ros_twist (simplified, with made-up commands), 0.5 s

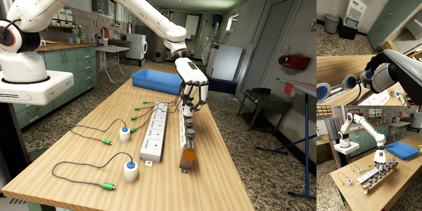R 791 -130 164, 0 -1 -100, 56 -83 1, 31, tips 21 41 176, 35 93 178, 9 94 178, -14 61 79, -31 59 72. Base. Camera 577 -721 421, 12 90 -42, 99 -7 12

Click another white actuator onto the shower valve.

twist: {linear: {x: -0.001, y: -0.001, z: -0.001}, angular: {x: 0.00, y: 0.00, z: 0.00}}
gripper: {position: 0.036}
thumb: {thumb_x: -0.011, thumb_y: -0.096, thumb_z: 0.037}
index: {index_x: 0.008, index_y: 0.050, index_z: 0.015}
middle: {middle_x: 0.001, middle_y: 0.051, middle_z: 0.020}
ring: {ring_x: 0.000, ring_y: 0.000, ring_z: 0.000}
little: {little_x: 0.000, little_y: 0.000, little_z: 0.000}
cmd_vel: {linear: {x: 0.000, y: 0.000}, angular: {z: 0.000}}
